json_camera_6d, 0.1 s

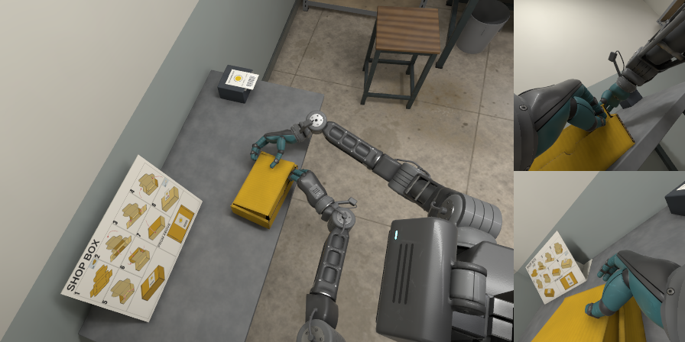R 23 -36 1229, -45 89 -9, -85 -39 35, 61, tips 18 10 124, 21 86 125, 4 86 125, -13 85 121. L 135 12 1203, -43 -27 86, 44 77 47, 0, tips 15 -42 124, 22 -52 126, 4 -50 125, -12 -47 120. Base. Camera 1973, -8 -44 -89
{"right": {"position": [0.023, -0.036, 1.229], "rotation": [-0.279, -0.235, -0.931, -0.849, -0.393, 0.354], "gripper": 0.061, "thumb": [0.018, 0.010, 0.124], "index": [0.021, 0.086, 0.125], "middle": [0.004, 0.086, 0.125], "ring": [-0.013, 0.085, 0.121]}, "left": {"position": [0.135, 0.012, 1.203], "rotation": [0.787, -0.580, 0.210, 0.441, 0.767, 0.466], "gripper": 0.000, "thumb": [0.015, -0.042, 0.124], "index": [0.022, -0.052, 0.126], "middle": [0.004, -0.050, 0.125], "ring": [-0.012, -0.047, 0.120]}, "base": [0.000, 0.000, 0.000]}

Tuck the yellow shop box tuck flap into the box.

{"right": {"position": [0.026, -0.032, 1.232], "rotation": [-0.263, -0.219, -0.940, -0.852, -0.404, 0.333], "gripper": 0.066, "thumb": [0.005, 0.005, 0.124], "index": [0.020, 0.086, 0.125], "middle": [0.004, 0.086, 0.125], "ring": [-0.012, 0.082, 0.121]}, "left": {"position": [0.136, 0.014, 1.202], "rotation": [0.788, -0.578, 0.211, 0.439, 0.768, 0.466], "gripper": 0.000, "thumb": [0.015, -0.045, 0.123], "index": [0.021, -0.049, 0.125], "middle": [0.004, -0.049, 0.124], "ring": [-0.013, -0.051, 0.122]}, "base": [0.000, 0.000, 0.000]}
